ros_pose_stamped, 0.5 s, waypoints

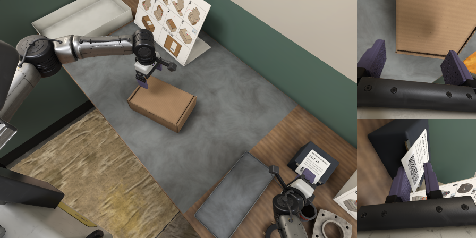R 538 -599 87, 90 -28 -34, 32 -10 94, 25. L 620 80 147, 0 0 -100, -100 3 0, 94. Base. Camera 193 -299 878, 38 23 -90, 48 -88 -2
right_pose: {position: {x: 0.5377, y: -0.5990, z: 0.0871}, orientation: {x: 0.660, y: 0.484, z: 0.340, w: 0.464}}
right_gripper: {position: 0.0254}
left_pose: {position: {x: 0.6204, y: 0.0802, z: 0.1468}, orientation: {x: -0.695, y: 0.719, z: 0.001, w: 0.000}}
left_gripper: {position: 0.0940}
base: {forward: 0.0000, left: 0.0000, turn_left: 0.000}

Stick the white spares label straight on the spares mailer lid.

right_pose: {position: {x: 0.5367, y: -0.5990, z: 0.0871}, orientation: {x: 0.660, y: 0.484, z: 0.340, w: 0.464}}
right_gripper: {position: 0.0004}
left_pose: {position: {x: 0.6202, y: 0.0802, z: 0.1467}, orientation: {x: -0.695, y: 0.719, z: 0.001, w: 0.000}}
base: {forward: 0.0000, left: -0.0001, turn_left: 0.000}
